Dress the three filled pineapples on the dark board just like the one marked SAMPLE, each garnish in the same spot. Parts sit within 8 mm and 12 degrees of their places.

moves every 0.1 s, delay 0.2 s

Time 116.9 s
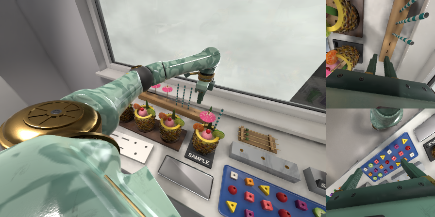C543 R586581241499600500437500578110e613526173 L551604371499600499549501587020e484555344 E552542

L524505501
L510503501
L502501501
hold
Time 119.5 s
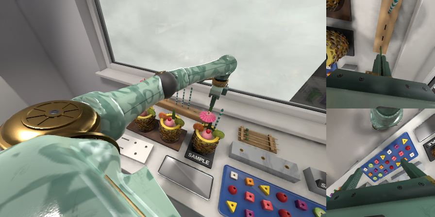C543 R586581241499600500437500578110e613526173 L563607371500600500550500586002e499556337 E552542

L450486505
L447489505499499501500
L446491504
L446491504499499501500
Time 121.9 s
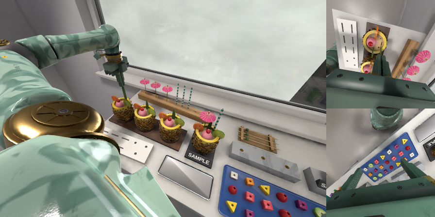C543 R586581241499600500437500578110e614526173 L445586382500600500544500590002e403529323 E552542

L500500500
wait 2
L498502501
L495506503
L494511504
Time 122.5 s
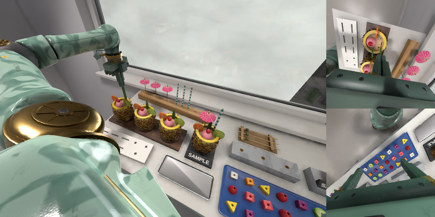C543 R586581241499600500437500578110e614526173 L445586382500600500544500590002e403529323 E552542

L494514504
L497513503
L499510501
L500505499
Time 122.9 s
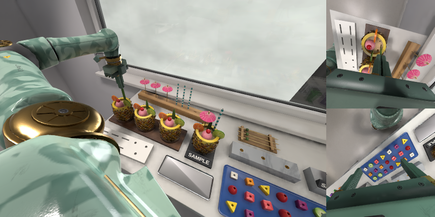C543 R586581241499600500437500578110e614526173 L443591384500600500544500590002e404530323 E552542

L500504499
hold
hold
L500500500
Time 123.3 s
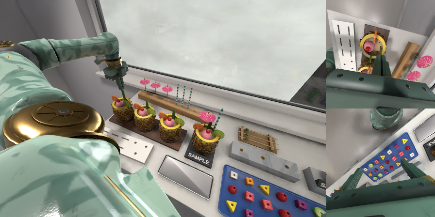C543 R586581241499600500437500578110e614526174 L443592384500600501544499590002e403530324 E552542

L500498499
hold
hold
L500501499
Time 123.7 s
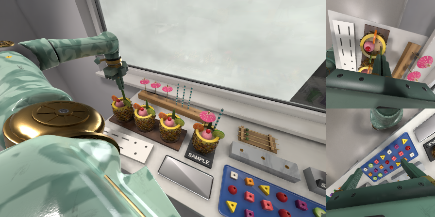C543 R586581241499600500437500578110e614526173 L443592384500600500544500590002e403530323 E552542

L500503500
hold
hold
hold
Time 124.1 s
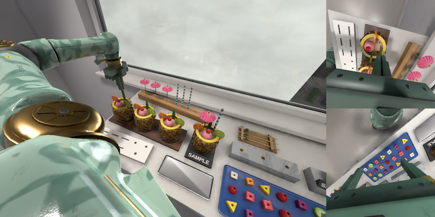C543 R586581241499600500437500578110e614526173 L443593384500600500544500590002e403530323 E552542

L500504499
L500511500
L500517500
L500520500
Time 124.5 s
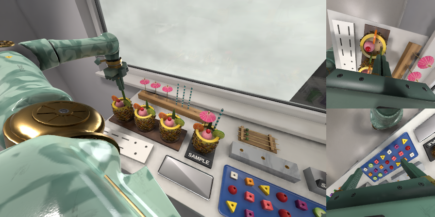C543 R586581241499600500437500578110e614526173 L443594383500600500544500590002e404530324 E552542

L500518500
L499513500500500500513
L500506500
hold
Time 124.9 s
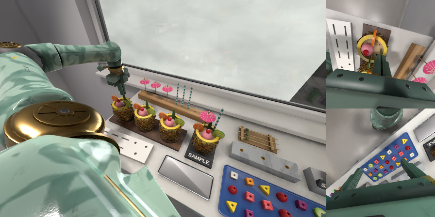C543 R586581241499600500437500578110e614526173 L443602384500600500544500590006e404531324 E552542

hold
hold
hold
L500491499
